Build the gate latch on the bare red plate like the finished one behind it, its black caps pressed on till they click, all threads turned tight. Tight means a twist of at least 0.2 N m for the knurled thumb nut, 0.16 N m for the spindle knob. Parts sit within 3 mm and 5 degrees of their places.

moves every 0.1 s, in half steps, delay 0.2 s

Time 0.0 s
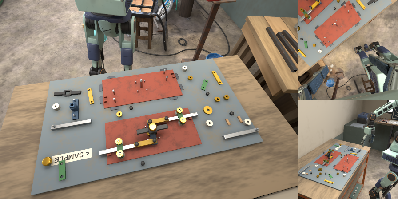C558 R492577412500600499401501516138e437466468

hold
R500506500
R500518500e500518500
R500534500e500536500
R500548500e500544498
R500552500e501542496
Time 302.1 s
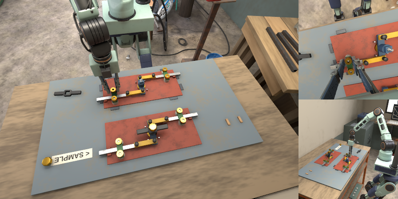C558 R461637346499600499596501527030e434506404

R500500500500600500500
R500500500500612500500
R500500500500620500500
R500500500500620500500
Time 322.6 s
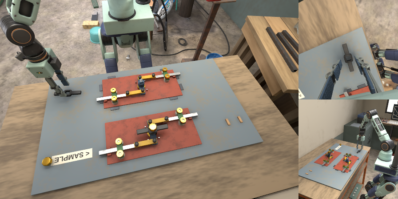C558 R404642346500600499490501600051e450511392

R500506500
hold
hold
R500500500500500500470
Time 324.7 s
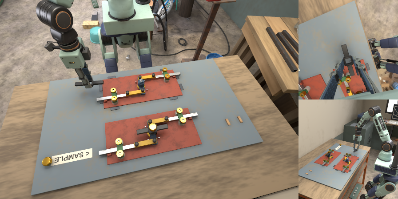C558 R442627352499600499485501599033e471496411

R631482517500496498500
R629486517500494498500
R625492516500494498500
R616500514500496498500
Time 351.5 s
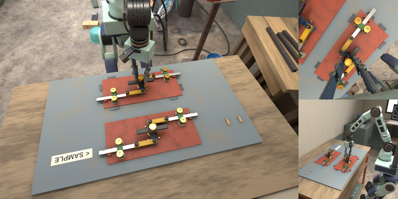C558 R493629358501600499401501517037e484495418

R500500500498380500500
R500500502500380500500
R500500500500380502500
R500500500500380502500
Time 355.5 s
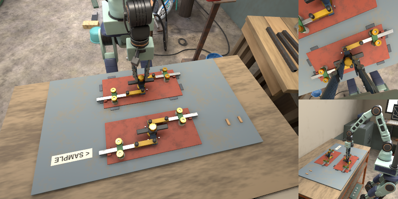C558 R493629358500600498400500510030e479494417

R500500500500622498500
R500500500500622498500
R500500500498620498500
R500500500498618500500
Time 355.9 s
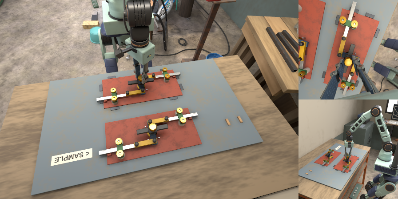C558 R493629358500600499446501584030e484495418

R500500500500618500500
R500500500500620500500
R500500500500620500500
R500500500500620500500
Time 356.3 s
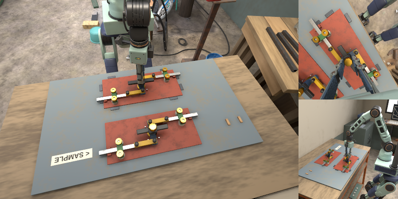C558 R493629358501600499532501595030e490496419

R500500500500620500500e540510512
R500500500500622500500
R500500500500622500500e558522514
R500500500500612498500e584536518
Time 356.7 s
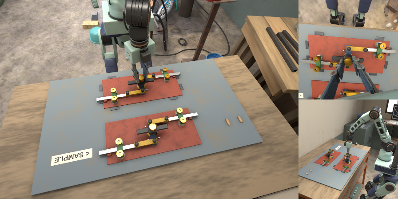C558 R493629358500600499597500522030e498498422

R500498498500568498500
R500498498500524500500
R500498498500504500500
hold
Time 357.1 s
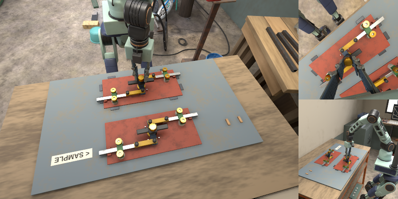C558 R493629358501600499598499481030e510503424

hold
R500498498500480500510e511508504
R500498498498454500507e507504504
R500500500500422500500
R498502502500396502500
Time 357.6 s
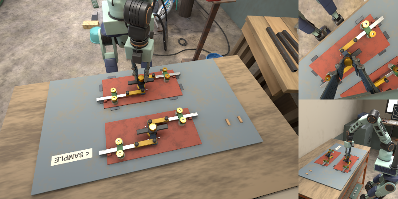C558 R493629358501600498600499496040e511504425

R498502502500384502500e447476489
R502500502500382500500
R500498500500382500500
R500500500498380500500
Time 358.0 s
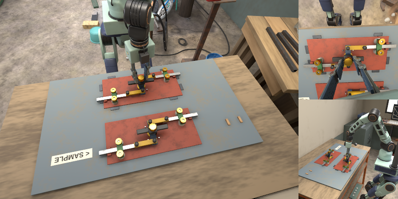C558 R493629358500600499579500562037e501499422

R500500500500382500500
R500500500500380502500
R500500500500382500500
R500500502500382500500
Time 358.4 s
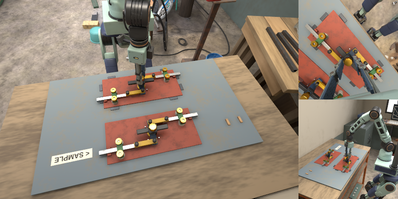C558 R493629358500600499501501600037e493496420

R500500500500382500500
R500500500500384500500
R500500500498382500500
R500500500498382500500
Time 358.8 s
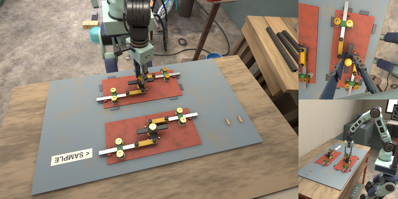C558 R493629358500600499423501564037e486495418

R500500500500382500500
R500500500500380502500
R500500500500380502500
R500500502500380500500
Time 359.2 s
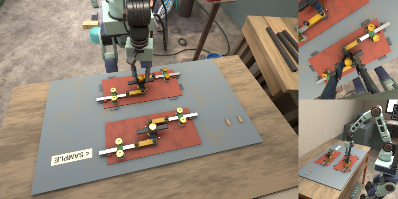C558 R493629358501600499402501482037e480494417

R500500500500382500500
R500500500500382500500
R500500500500382500500
R500500500500382500500
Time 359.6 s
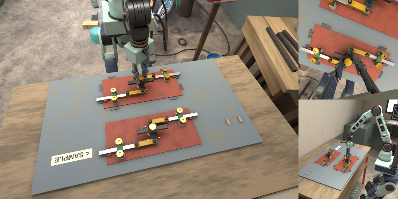C558 R493629358501600499453499412037e475494415

R500500500498382500500
R500500500498390500500e484500497
R500500500500432502500
R500500500500474502500
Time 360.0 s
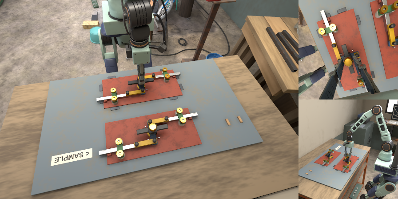C558 R493629358501600499538498407037e470494414

R500500500500496500500
hold
R500500500500504500477
R500500500500520500500
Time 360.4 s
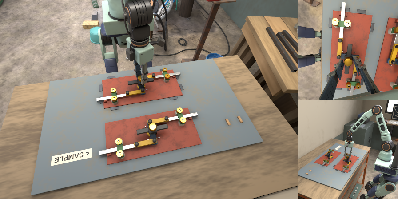C558 R493629358501600499556499417037e470494414

R500500500500544500500
R500500500500576500500
R500500500500604498500
R500500500500616498500
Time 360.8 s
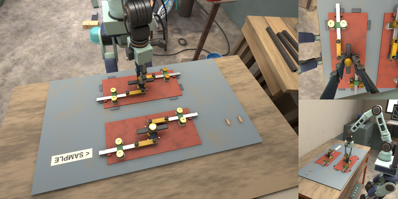C558 R493629358500600499536499407030e472494414

R500500500500618500500
R500500500502620500500
R500500500502618498500
R500500500500618498500
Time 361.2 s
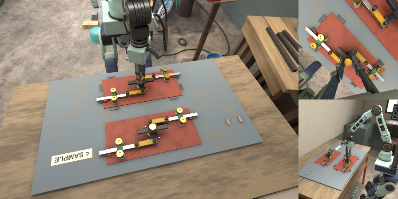C558 R493629358501600498452499412030e477494416

R500500500502620498500
R500500500502622498500
R500500500500618498500
R500500500500618498500
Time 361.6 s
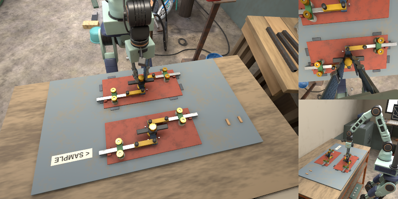C558 R493629358500600499402500482030e482495417

R500500500500620498500
R500500500500618498500
R500500500498618498500
R500500500498620498500e534506511
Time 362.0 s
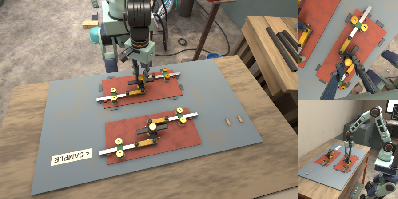C558 R493629358500600499424500565030e488495419

R500500500498620500500
R500500500500618500500
R500500500500618500500
R500500500500618500500
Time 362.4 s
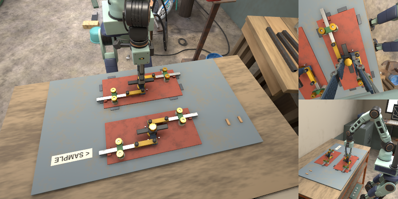C558 R493629358501600499514501599030e495497421

R500500498500610500500
R500500498500570500500
R500500498500526500500
hold
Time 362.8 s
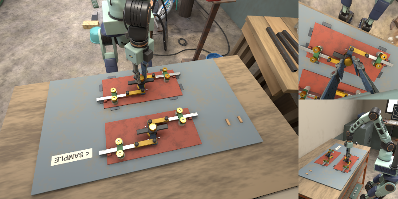C558 R493629358501600499574500567031e502499422

hold
R498500500500504500510
R498500500500504500507
hold
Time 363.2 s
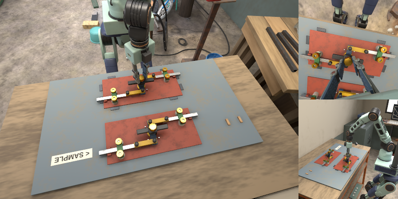C558 R493630358501600499577500563030e502499422

hold
hold
hold
R502480500
R502458500500500500511
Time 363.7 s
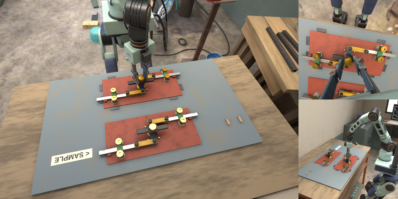C558 R493629358501600499578500562037e502499422

R500438502
R500426500500500500525
R500416500
R500416500500500500512
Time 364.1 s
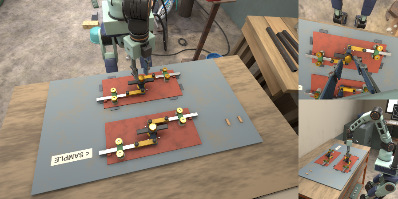C558 R493619358501600498578500562052e497495430

R500436500
R500458500
R500480498
hold
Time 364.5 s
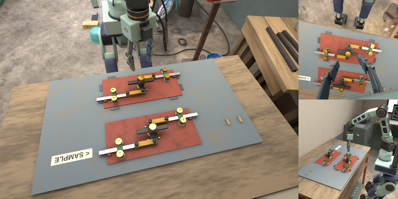C558 R493604358501600498578501562070e490490436

R500500500
hold
hold
hold
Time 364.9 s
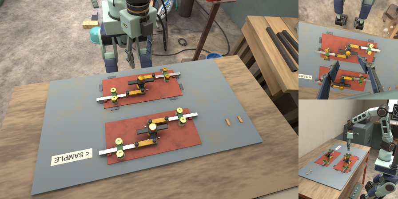C558 R493602358501600498578501562070e490490437

hold
hold
hold
hold
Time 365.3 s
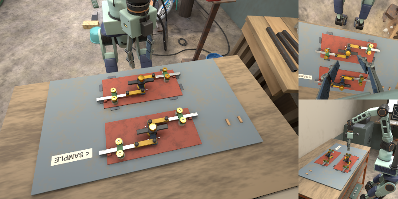C558 R493602358501600498578501562070e490490437

hold
hold
hold
hold
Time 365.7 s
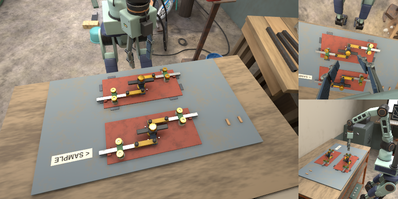C558 R493602358501600498578501562070e490490437

done
